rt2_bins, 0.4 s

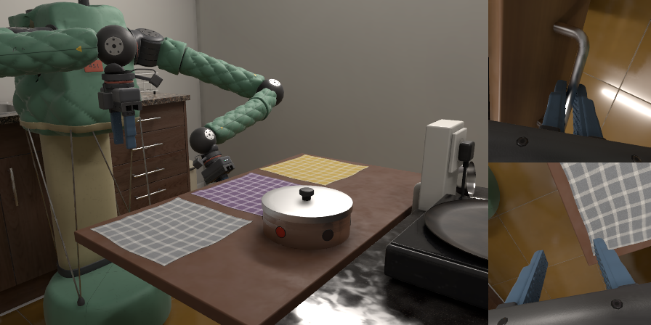R 720 -300 954, 0 0 -100, 99 -15 0, 55. L 671 97 695, 58 0 -82, -82 -1 -58, 10. Base. Camera 1535 -809 1146, -64 72 -26, 75 66 -2

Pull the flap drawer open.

0 128 128 128 128 128 128 128 118 128 128 129 130 128 255 128 128 128
